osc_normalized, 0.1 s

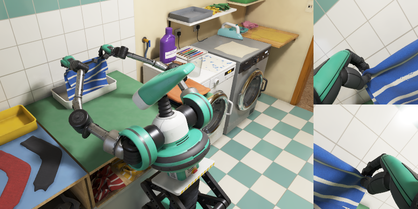R 834 -132 1104, 64 5 -77, 77 0 64, 0, tips 16 40 123, 23 54 124, 6 53 124, -10 43 56, -22 42 51. L 829 104 1106, 64 -6 -77, -77 0 -64, 0, tips 15 -41 123, 22 -54 124, 7 -54 124, -10 -43 56, -22 -41 51. Base. Camera -561 726 1791, 59 -58 -55, -70 -72 0

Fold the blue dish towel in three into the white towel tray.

[0.039, 0.001, -0.045, -0.001, -0.025, -0.001, 1.00, 0.000, 0.000, 0.000, 0.000, 0.000, 0.000, 0.000, 0.000, 0.000, 0.000, 0.000, 0.000, 0.000, 0.000, 0.000, 0.035, 0.002, -0.050, 0.001, -0.026, -0.001, 1.00, 0.000, 0.000, 0.000, 0.000, 0.000, 0.000, 0.000, 0.000, 0.000, 0.000, 0.000, 0.000, 0.000, 0.000, 0.000, 0.000, 0.000, 0.000]
